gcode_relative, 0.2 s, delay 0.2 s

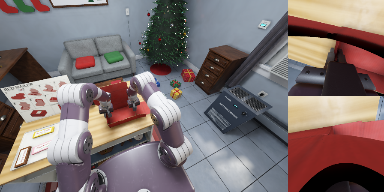R 481 -116 817, -1 -1 -100, 3 -100 1, 6. L 474 114 857, 0 22 -98, 0 -98 -22, 14. Base. Head -21 49. Camera 12 -27 1546, 61 -23 -76, -36 -93 0

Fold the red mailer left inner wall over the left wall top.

T1 G91 G1 X0.4 Y0.1 Z-0.3 A0.0 B0.0 C0.0 S0.0
T2 G91 G1 X0.3 Y1.0 Z4.1 A-4.6 B-0.3 C-0.3 S5.1
M100 (base) 0.1 -0.1 0.0
